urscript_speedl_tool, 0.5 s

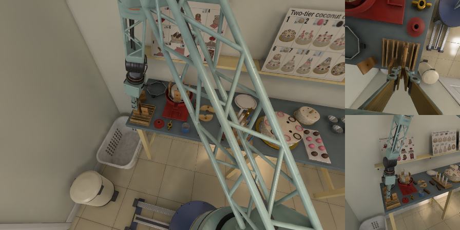R -242 732 609, -21 98 4, -22 0 -98, 9. Base. Camera 844, 0 81 59, 100 0 0

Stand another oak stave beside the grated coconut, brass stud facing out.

speedl(in_tool([-0.010, 0.000, -0.039, 0.01, 0.00, 0.03]), a=5)
rq_move(254)
set_base([0.000, 0.000, 0.000])
